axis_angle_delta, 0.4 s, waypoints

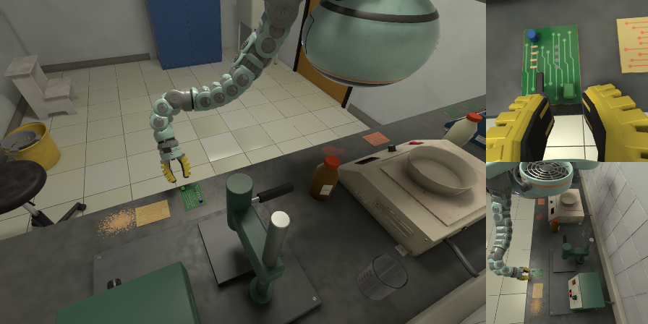R 469 332 47, -47 46 -75, 71 71 -1, 27. Camera 136 770 640, 18 -68 -71, -96 -28 3

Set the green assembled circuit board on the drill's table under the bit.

position: -0.7 1.1 -1.0; rotation: 0.73 0.67 -0.11 3.4; gripper: 2.5
